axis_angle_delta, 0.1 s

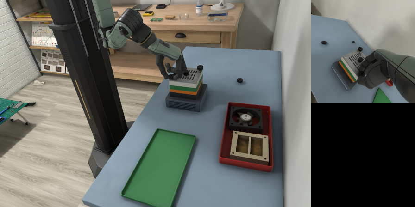R 471 -111 153, -1 0 -100, 88 48 -1, 18, tips 20 38 149, 31 75 150, 8 75 149, -13 48 79. Camera 876 -818 623, -46 66 -60, 86 50 -12

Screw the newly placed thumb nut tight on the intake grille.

position: -0.1 0.1 -0.1; rotation: 0.00 0.00 -1.00 18.0; gripper: 0.0; thumb: 0.2 2.2 -0.8; index: -0.2 -1.4 -0.5; middle: 0.0 -1.0 -0.4; ring: 0.0 0.0 -0.4
